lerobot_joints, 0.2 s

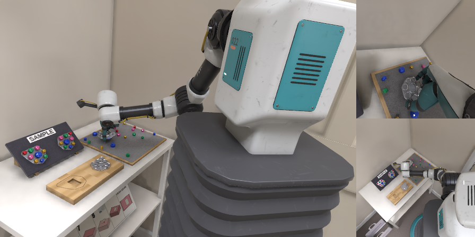R joints -3 36 78 -1 -80 99, 311 -588 44, 0 0 -100, -14 -99 0, 41, tips 15 8 125, 15 83 126, 6 44 70, -10 40 62, -21 39 56. Torso joints 454. Base. Camera 316 467 591, -27 -88 -38, -96 23 15
{"j1.pos": -3.4, "j2.pos": 35.8, "j3.pos": 78.0, "j4.pos": -1.2, "j5.pos": -80.5, "j6.pos": 98.9, "grip.pos": 42, "thumb_x.pos": 14.9, "thumb_y.pos": 7.7, "thumb_z.pos": 124.6, "index_x.pos": 14.9, "index_y.pos": 83.0, "index_z.pos": 125.6, "middle_x.pos": 6.4, "middle_y.pos": 43.8, "middle_z.pos": 70.1, "ring_x.pos": -9.5, "ring_y.pos": 40.2, "ring_z.pos": 62.4, "little_x.pos": -21.0, "little_y.pos": 39.2, "little_z.pos": 56.0, "t1.pos": 453.6, "forward.pos": 0.0, "left.pos": 0.0, "turn_left.pos": 0.0}

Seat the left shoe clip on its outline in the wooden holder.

{"j1.pos": -8.6, "j2.pos": 37.1, "j3.pos": 86.2, "j4.pos": -0.7, "j5.pos": -77.3, "j6.pos": 92.3, "grip.pos": 27, "thumb_x.pos": 15.0, "thumb_y.pos": 13.0, "thumb_z.pos": 124.6, "index_x.pos": 14.8, "index_y.pos": 78.0, "index_z.pos": 125.6, "middle_x.pos": 6.4, "middle_y.pos": 43.8, "middle_z.pos": 67.9, "ring_x.pos": -9.5, "ring_y.pos": 40.7, "ring_z.pos": 60.2, "little_x.pos": -20.9, "little_y.pos": 40.2, "little_z.pos": 54.5, "t1.pos": 453.6, "forward.pos": 0.0, "left.pos": 0.0, "turn_left.pos": 0.0}
